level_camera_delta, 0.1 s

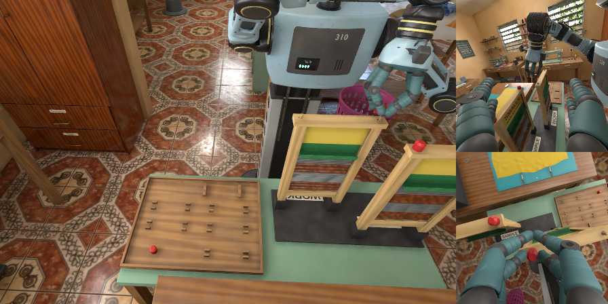R 331 339 453, -11 94 -33, -95 -1 30, 0, tips 18 -5 130, 19 8 131, -19 17 131, -19 -16 131. L 598 261 549, -95 7 -31, -29 22 93, 112, tips 19 66 131, 19 -66 131, -19 -66 131, -19 66 131. Base. Camera 1556, 1 73 69, 100 -1 0

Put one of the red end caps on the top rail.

R519512508500500499501t500502499i500497499m500495499r500505499 L500500500 B500500500
